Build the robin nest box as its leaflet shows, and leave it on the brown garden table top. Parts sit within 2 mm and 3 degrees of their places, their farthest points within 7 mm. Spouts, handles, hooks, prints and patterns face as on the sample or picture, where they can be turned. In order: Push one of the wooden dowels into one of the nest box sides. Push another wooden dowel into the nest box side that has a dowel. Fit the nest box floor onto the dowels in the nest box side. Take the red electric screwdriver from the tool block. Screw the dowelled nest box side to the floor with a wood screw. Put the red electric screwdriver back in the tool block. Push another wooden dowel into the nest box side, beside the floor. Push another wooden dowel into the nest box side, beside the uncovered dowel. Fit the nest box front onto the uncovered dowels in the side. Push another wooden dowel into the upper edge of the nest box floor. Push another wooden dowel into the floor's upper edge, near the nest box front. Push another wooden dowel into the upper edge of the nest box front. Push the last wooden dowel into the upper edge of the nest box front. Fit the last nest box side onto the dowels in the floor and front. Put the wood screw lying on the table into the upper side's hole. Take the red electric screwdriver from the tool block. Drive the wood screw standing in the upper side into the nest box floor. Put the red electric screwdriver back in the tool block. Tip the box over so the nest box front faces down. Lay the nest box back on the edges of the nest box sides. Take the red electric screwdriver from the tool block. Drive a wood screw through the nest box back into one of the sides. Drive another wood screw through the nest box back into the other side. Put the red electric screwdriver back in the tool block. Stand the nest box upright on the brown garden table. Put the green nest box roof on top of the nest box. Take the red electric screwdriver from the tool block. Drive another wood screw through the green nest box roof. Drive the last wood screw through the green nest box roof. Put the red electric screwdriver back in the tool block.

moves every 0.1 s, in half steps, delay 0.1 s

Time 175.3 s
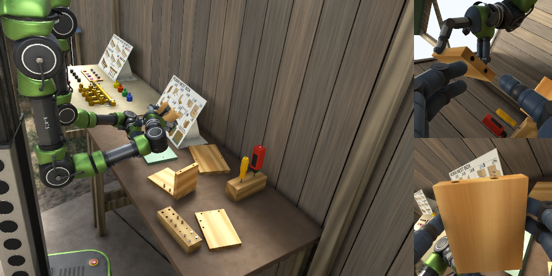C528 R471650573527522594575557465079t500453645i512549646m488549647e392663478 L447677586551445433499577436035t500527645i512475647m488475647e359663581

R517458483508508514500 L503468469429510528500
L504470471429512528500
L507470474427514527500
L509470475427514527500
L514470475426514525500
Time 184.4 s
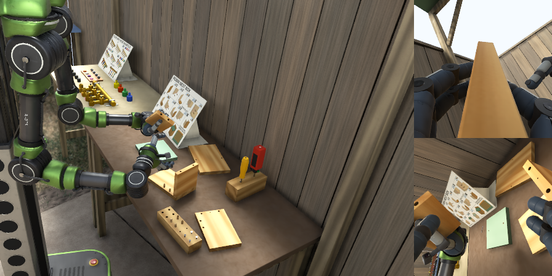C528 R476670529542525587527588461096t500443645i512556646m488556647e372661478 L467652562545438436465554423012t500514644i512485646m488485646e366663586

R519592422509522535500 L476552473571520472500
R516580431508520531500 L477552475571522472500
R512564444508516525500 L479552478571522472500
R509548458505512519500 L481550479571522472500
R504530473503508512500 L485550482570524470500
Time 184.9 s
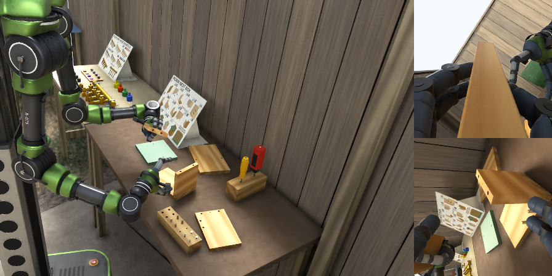C528 R481687515548530583501594465096t500443645i512556646m488556647e374661481 L462663556527469409470587461012t500514644i512485646m488485646e370662587

L488550485570526470500
L493550488567526469500
L496550491567528469500
L501550491567528469500
L503550492567530469500
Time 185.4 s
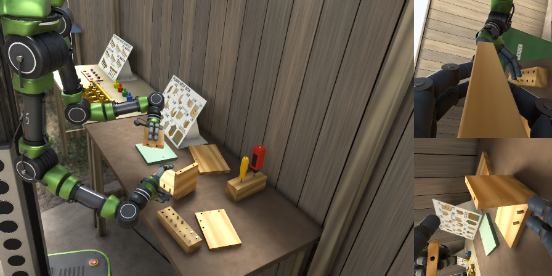C528 R482691511549532581495594466096t500443645i512556646m488556647e375661481 L460674553508510401486599509012t500514644i512485646m488485646e374662587

L508548493567530469500
L512548493566530470500
L517546493566532470500
L519546495566532470500
L523546493566534470500
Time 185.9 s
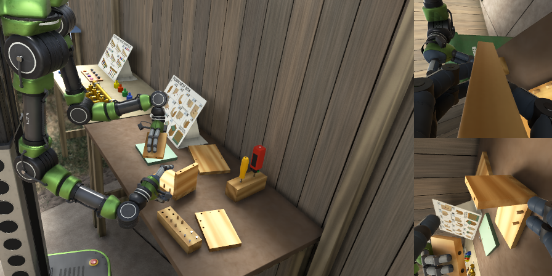C528 R482691511549532581495594466096t500443645i512556646m488556647e375661482 L461685552495551414510586551012t500514644i512485646m488485646e378661585

L526546494566534472500
L529546491566534472500
L529546491565534474500
L531544490565534474500
L530544488565536474500
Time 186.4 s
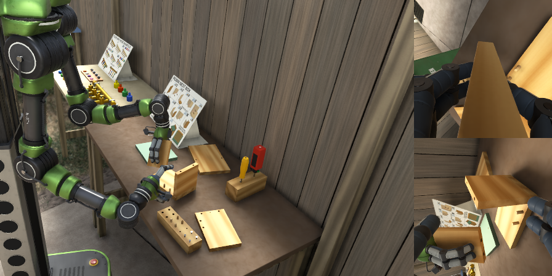C528 R482691511549532581495594466096t500443645i512556646m488556647e375661481 L466695551491584446537553576012t500514644i512485646m488485646e382660581

R498498501 L529542486565538474500
L529542482564538477500
L530542478555534481500
L530544473545528484500
L528544474528518489500
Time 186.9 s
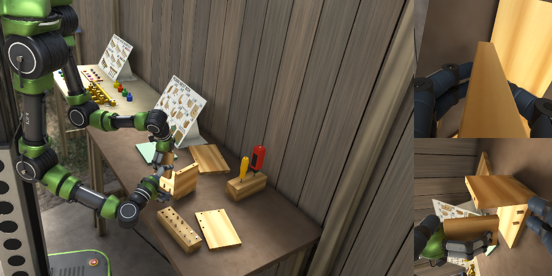C528 R482691511549532581495594466096t500443645i512556646m488556647e375661481 L473704549496599487561512578012t500514644i512485646m488485646e385659575

L527540475
L517528483
L509516490
hold
hold
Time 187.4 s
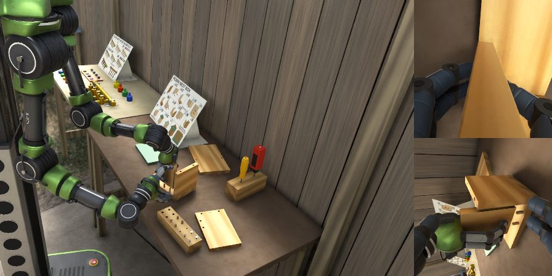C528 R482691511549532581495594466096t500443645i512556646m488556647e375661481 L478711545500600500568500574012t500514644i512485646m488485646e388658571

Lt500477489i500522489m500521490
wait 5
R497498503 L499498503
hold
hold
hold
hold
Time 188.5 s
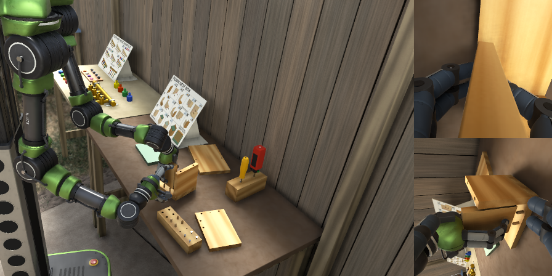C528 R482691512549532581495594466096t500443645i512556646m488556647e375661481 L478712545500600500568500574012t500514644i512486646m488485646e388658571

L499504498502500499500
L498508494
L500514494
L499518496
L499520498
L498518501
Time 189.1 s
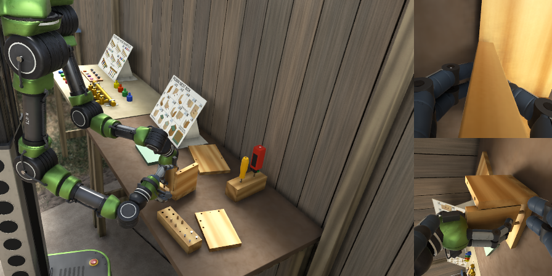C528 R482691512549532581495594466096t500443645i512556646m488556647e375661481 L478714545500600501568499574012t500514644i512486646m488485646e389658570

L498514501
hold
hold
hold
L498512501
L498522501
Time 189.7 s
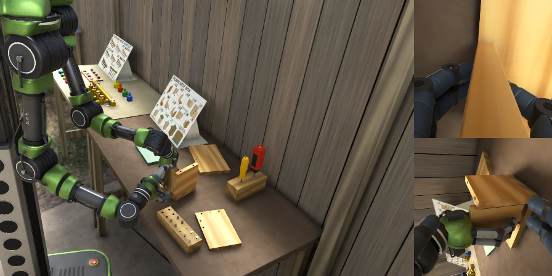C528 R482691512549532581495594466096t500443645i512556646m488556647e375661481 L478716545500600500568500574012t500514644i512486646m488486646e389657570

L498530501
L498534501
R500500500 L498536501
L498538501503502501500t500474486i500521491m500521491
L498538501
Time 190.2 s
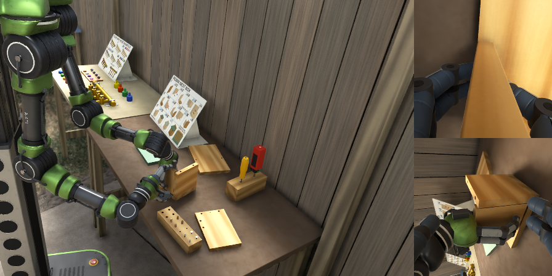C528 R481691512549532581495594466096t500443645i512556646m488556647e375661481 L478719545501600500568499574011t500514644i512486646m488486646e390657570

L498538501t500474485i500523490m500522490
Lt500473485m500523490
L496534501t500472484i500524489
Lt500471483i500525488m500525488
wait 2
L496520501t500484493i500514495m500513495
L496510501t500500501i500501500m500501500
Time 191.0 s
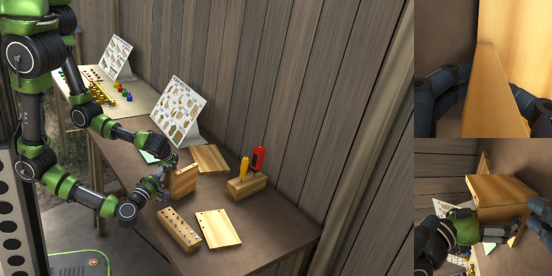C528 R481691512549532581495594466096t500443645i512556646m488556647e375661481 L479720545501600501568499573011t500514643i512485646m488485645e390657570

L496500501t500501500i500499500m500499500
L496494500t500502500i500498500m500498500
L496492500t500503499i500497500m500497500
Lt500508500i500492500m500493500
Lt500509501m500493500
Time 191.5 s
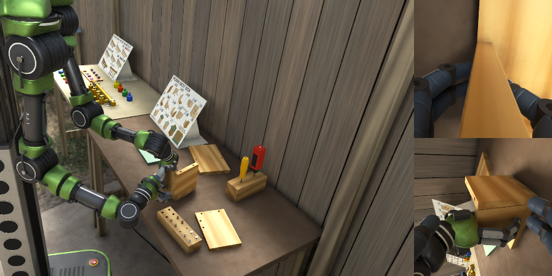C528 R482691511549532581495594466096t500443645i512556646m488556647e375662481 L478719544500600501568499573019t500518644i512482646m488482646e389658570

hold
hold
Lm500498501
L499496503
L498480501
L498458501
